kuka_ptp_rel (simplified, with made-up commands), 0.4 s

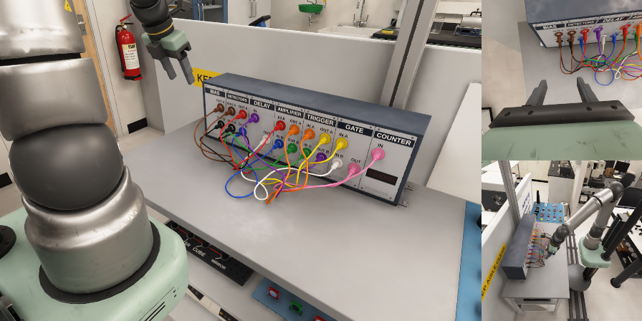R joints -67 11 -33 119 -12 34 44, 448 243 1089, 38 0 -93, -1 -100 0, 60. Torso joints 571. Base. Camera -78 -336 1306, 69 50 -53, 59 -81 1

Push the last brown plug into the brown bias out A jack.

END
